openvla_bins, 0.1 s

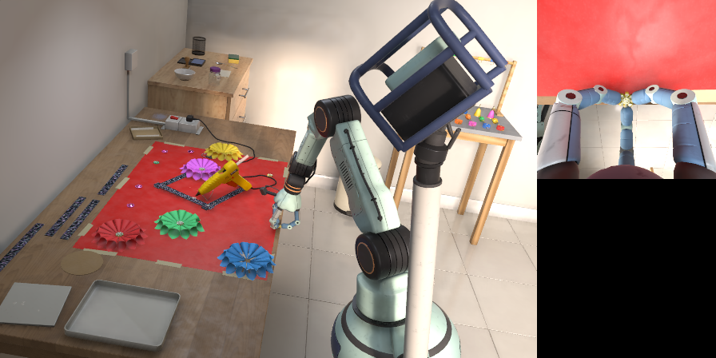R 34 164 1839, -30 84 45, 57 -23 79, 17, tips 0 -17 132, 15 8 132, -14 8 132. Base. Camera 1722, 13 -88 -45

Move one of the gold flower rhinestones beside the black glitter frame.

128 127 127 128 128 128 24 128 128 128 128 128 128 128 128 128 128 128 128
